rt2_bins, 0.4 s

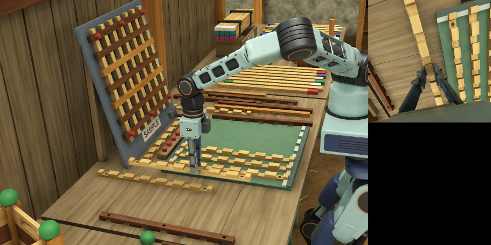R 475 247 80, 0 1 -100, 1 -100 -1, 21. Base. Camera -4 1531 873, 33 -84 -42, -94 -34 -6

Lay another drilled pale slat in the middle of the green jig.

0 89 63 128 129 128 126 234 128 128 128
